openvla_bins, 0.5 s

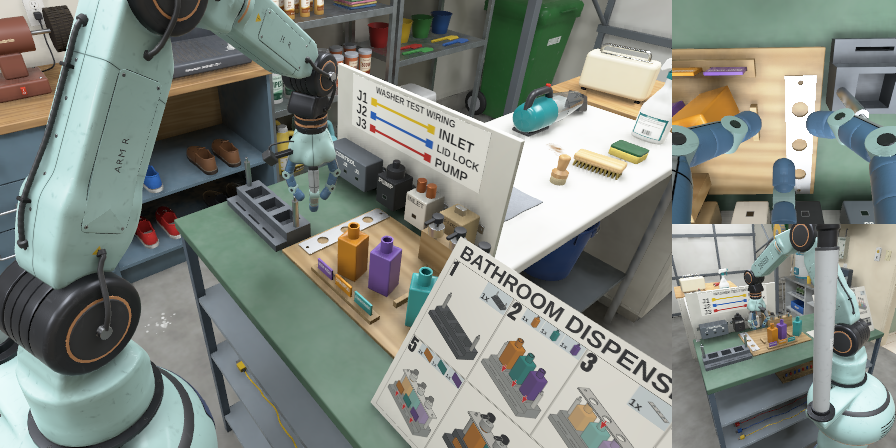R -46 -54 966, -1 81 58, -11 -58 81, 38, tips 0 -27 147, 23 13 147, -23 13 147. Base. Camera 679, 1 -81 -59

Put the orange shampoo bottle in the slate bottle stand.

174 143 97 129 83 95 70 128 128 128 128 128 128 128 128 128 128 128 128
